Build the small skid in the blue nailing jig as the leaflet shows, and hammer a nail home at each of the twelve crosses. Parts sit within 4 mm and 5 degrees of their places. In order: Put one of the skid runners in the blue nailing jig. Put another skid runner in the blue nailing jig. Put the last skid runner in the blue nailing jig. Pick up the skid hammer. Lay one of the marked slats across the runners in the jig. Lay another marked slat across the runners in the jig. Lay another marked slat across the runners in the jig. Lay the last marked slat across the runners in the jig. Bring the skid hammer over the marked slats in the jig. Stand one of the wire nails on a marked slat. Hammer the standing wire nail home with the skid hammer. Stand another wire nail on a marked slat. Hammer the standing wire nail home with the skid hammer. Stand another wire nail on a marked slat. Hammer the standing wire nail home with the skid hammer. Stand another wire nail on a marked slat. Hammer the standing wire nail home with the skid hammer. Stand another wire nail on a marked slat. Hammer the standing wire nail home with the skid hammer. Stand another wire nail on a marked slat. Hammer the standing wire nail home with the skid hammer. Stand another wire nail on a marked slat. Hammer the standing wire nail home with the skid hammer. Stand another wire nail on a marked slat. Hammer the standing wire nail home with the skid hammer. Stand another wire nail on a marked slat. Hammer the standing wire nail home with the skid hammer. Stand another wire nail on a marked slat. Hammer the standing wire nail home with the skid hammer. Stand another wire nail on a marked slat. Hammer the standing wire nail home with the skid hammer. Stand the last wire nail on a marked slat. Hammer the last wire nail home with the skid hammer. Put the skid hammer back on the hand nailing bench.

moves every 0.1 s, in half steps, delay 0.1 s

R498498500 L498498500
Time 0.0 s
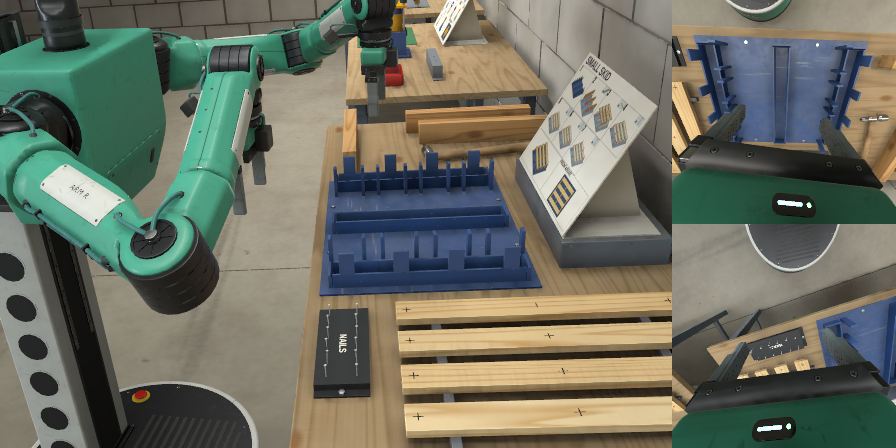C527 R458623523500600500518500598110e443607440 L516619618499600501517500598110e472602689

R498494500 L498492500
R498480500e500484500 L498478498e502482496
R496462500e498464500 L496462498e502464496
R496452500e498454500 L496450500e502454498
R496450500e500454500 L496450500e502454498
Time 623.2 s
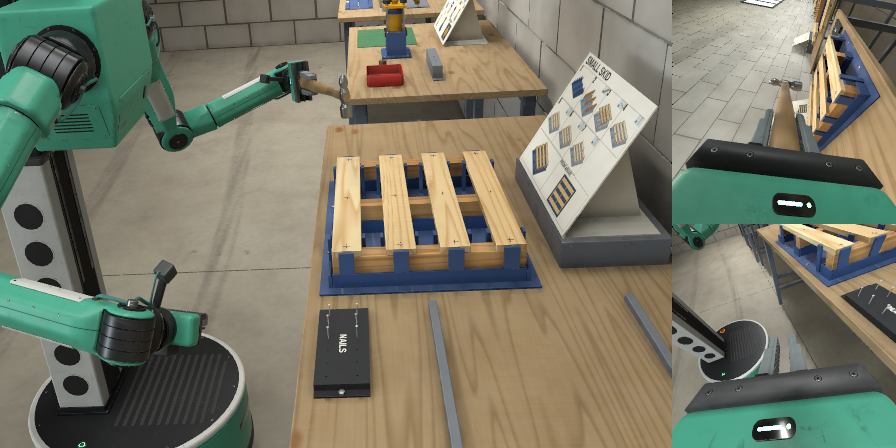C527 R433669503526546585596500471014e334633494 L478634724539488409504599489032e373666744

hold
L498496500492500496500
hold
hold
L498494502494500496500 B507500500
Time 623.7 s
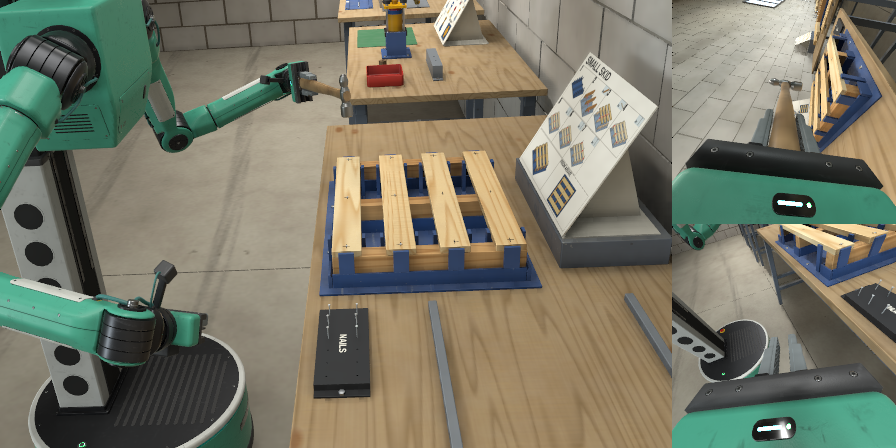C527 R433669503526546585596500471014e334633494 L478634724539487409505599488032e373667744

B520500500
B534500499
B546500498
B555501498
B559501499
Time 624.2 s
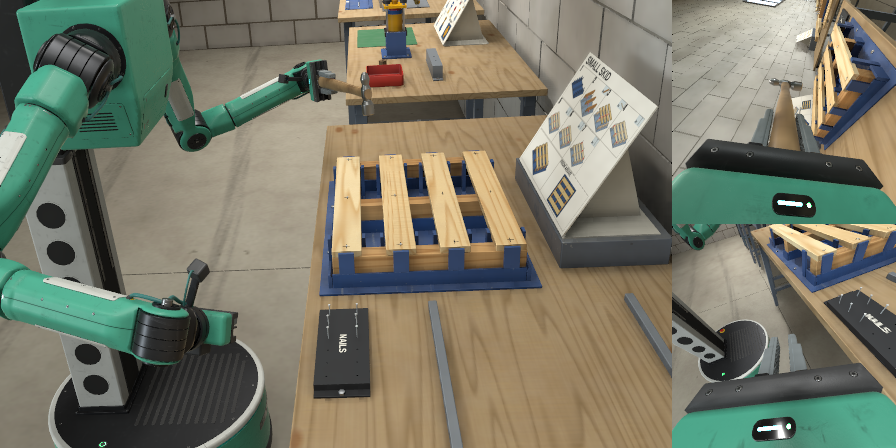C527 R449669502526546585596500470014e347633494 L495634723539486409505599488032e387667743

B560500499
B558500499
B552501499
B542501499
B530500499
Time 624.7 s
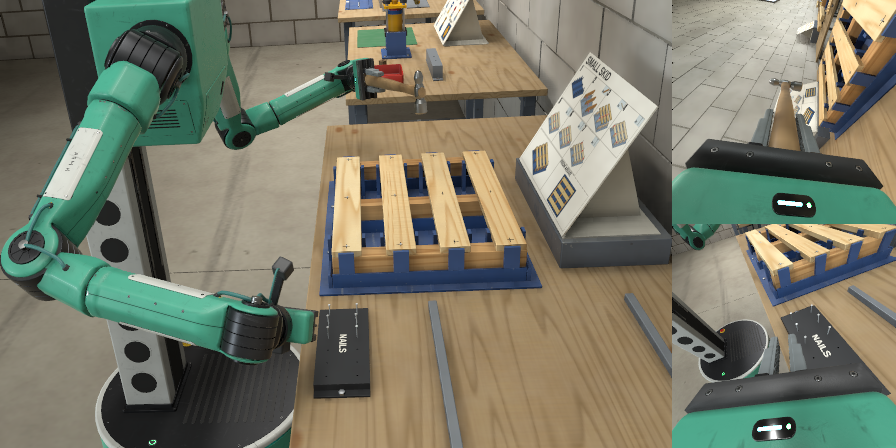C527 R479669501526546585595500470014e378633493 L526634722539487409505599488032e418667743

B516500500
hold
hold
hold
hold
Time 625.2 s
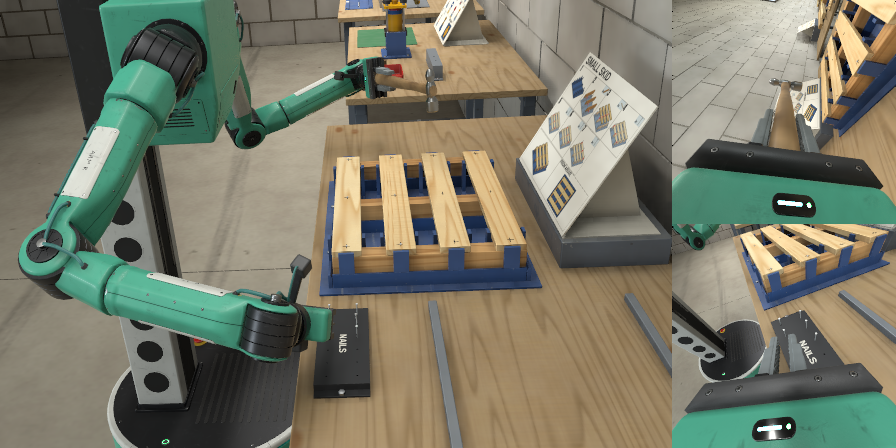C527 R484669501527546585595500470014e385633493 L531634722538486409505599487032e426667742

hold
hold
hold
hold
hold
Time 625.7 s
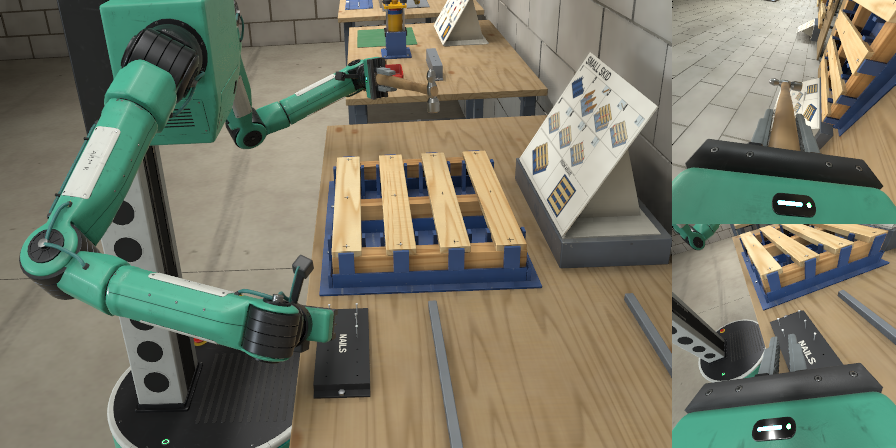C527 R485669501527546585595500470014e386633493 L531634722539486409505599488032e426667743

R500502500 L498498500
R504522500500498500500
R506542500
R504548500
R502544500
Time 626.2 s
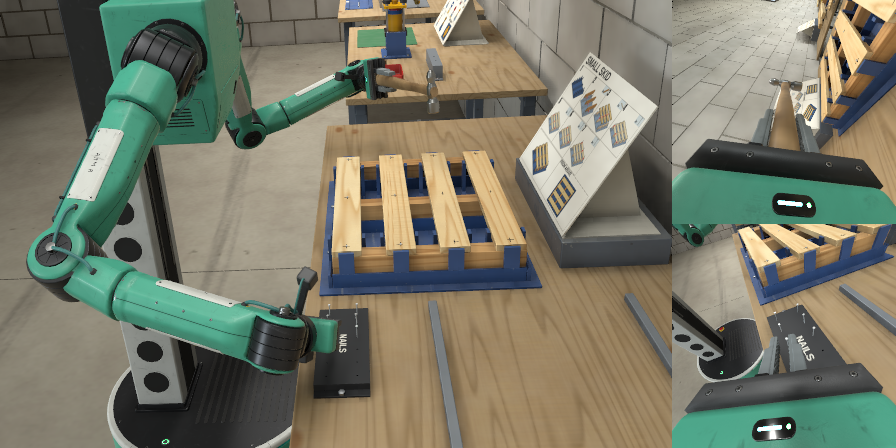C527 R486675501526545585596500471014e388635493 L531635722539486409505599488032e426667742

R498528500 L498494502
R498514502
R498508500
R498506500
hold
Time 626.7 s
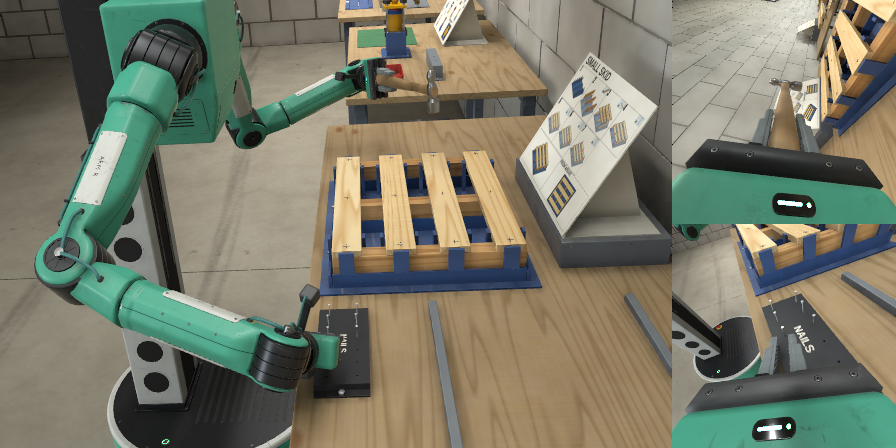C527 R486682501526545585596500471014e390637494 L532634722539486409505599488032e426667742

R498500502
hold
hold
R498502502
hold
R498504502
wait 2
R498498502
R498490502
R498484500
R498482500
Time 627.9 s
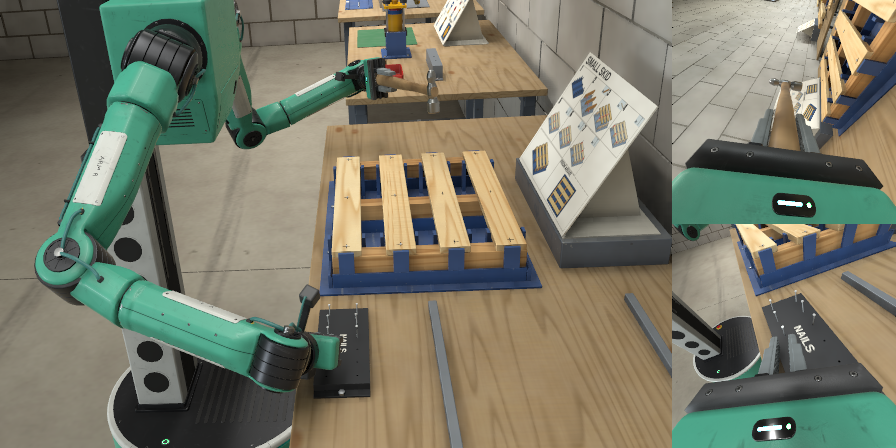C527 R486681501526545585596500471014e390637494 L532634722539487409505599488032e426667742

hold
hold
hold
R498496500
R498496504
R505500516
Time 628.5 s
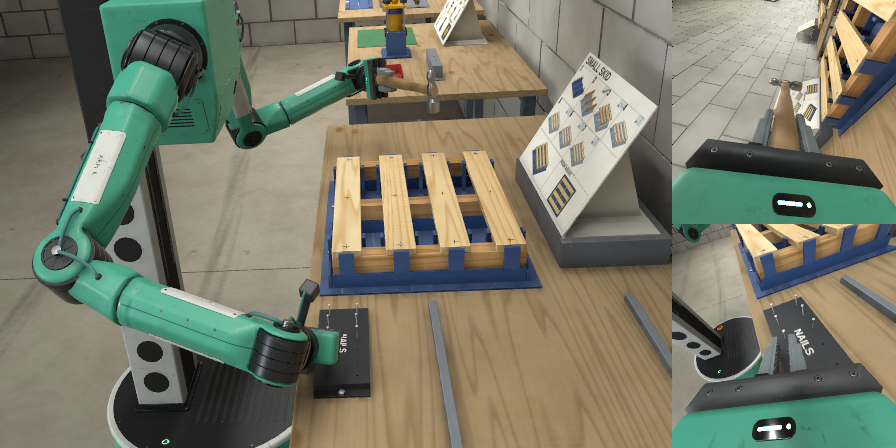C527 R486679501526546585596500471014e389636494 L532634722539487409505599488032e426667742

R509504526500498500500
R507506518
R500508506
R498506500
R498504500
